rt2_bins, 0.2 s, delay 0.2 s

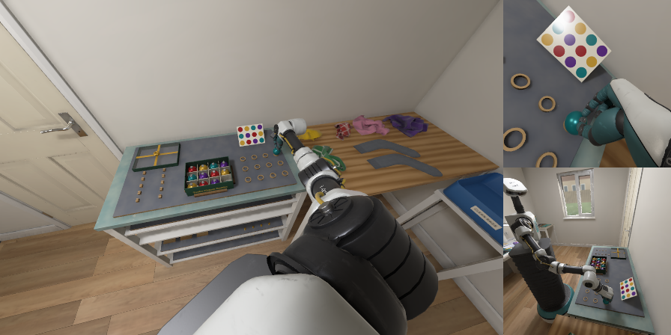R 486 -642 73, 0 0 -100, 94 -34 0, 3, tips 16 33 124, 16 60 126, 7 43 74, -10 40 66, -21 39 59. Base. Head -42 49. Camera 49 -59 717, 49 -44 -75, -67 -74 0

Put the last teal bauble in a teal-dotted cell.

0 128 128 128 128 128 128 255 129 128 127 129 127 127 128 128 128 128 128 128 128 128 128 128 128 128 128 128
